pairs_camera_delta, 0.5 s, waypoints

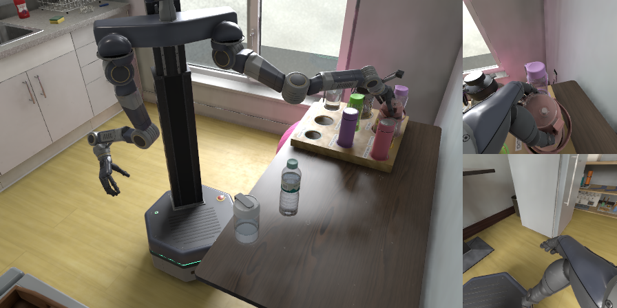R -493 133 1676, 62 69 38, -18 59 -79, 96, tips 15 -12 123, 21 106 124, 4 106 125, -13 107 122, -28 104 102. L 684 -197 1572, 49 80 35, -37 56 -74, 80, tips 14 0 124, 21 -94 125, 4 -96 125, -13 -91 121, -28 -90 109. Base. Camera 1692, -3 -81 -59

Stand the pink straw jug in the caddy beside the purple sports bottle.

R: position x=+0 y=+0 z=+0 rotation rx=+0.0 ry=+0.1 rz=-0.1 | L: position x=+0 y=+0 z=-4 rotation rx=-0.2 ry=+0.0 rz=-0.7 grip=-14 thumb thumb_x=+2 thumb_y=-36 thumb_z=-3 index index_x=-1 index_y=+21 index_z=+0 middle middle_x=+0 middle_y=+10 middle_z=+0 ring ring_x=+1 ring_y=+5 ring_z=+0 little little_x=+0 little_y=-1 little_z=+0 | base forward=+0 left=+0 turn_left=+0.0
